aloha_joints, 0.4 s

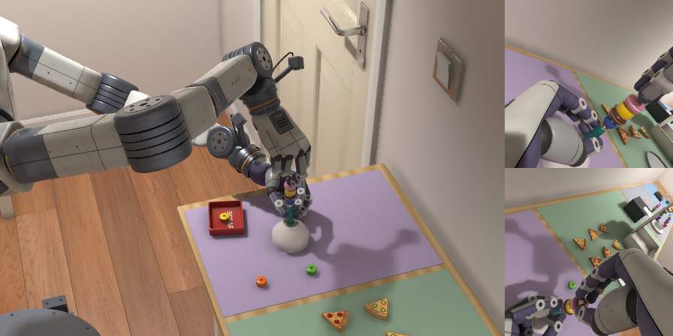R joints -62 145 61 93 80 -96 121, 599 -266 970, 0 0 -100, 37 -93 0, 6, tips 15 34 124, 24 54 126, 6 57 125, -10 43 56, -22 42 51. L joints 51 -2 -62 64 80 -17 45, 602 -263 876, -20 -96 -21, -98 20 -1, 6, tips 15 -35 125, 24 -55 126, 6 -57 125, -10 -43 56, -22 -42 51. Torso joints 601. Camera 179 -1392 1973, 23 74 -63, 95 -30 -1
[0.886, -0.027, -1.079, 1.122, 1.392, -0.291, 0.781, 0.07, 0.015, -0.035, 0.125, 0.024, -0.055, 0.126, 0.006, -0.057, 0.125, -0.010, -0.043, 0.056, -0.022, -0.042, 0.051, -1.084, 2.536, 1.061, 1.631, 1.399, -1.673, 2.106, 0.07, 0.015, 0.034, 0.124, 0.024, 0.054, 0.126, 0.006, 0.057, 0.125, -0.010, 0.043, 0.056, -0.022, 0.042, 0.051, 0.601]

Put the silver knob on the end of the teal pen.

[0.886, -0.026, -1.079, 1.122, 1.394, -0.291, 0.781, 0.00, 0.018, -0.053, 0.119, 0.022, -0.044, 0.121, 0.006, -0.050, 0.121, -0.011, -0.043, 0.056, -0.022, -0.042, 0.051, -0.950, 2.279, 0.942, 1.848, 1.287, -1.100, 1.302, 0.26, 0.015, 0.026, 0.124, 0.024, 0.067, 0.125, 0.006, 0.065, 0.125, -0.010, 0.041, 0.063, -0.022, 0.041, 0.054, 0.601]
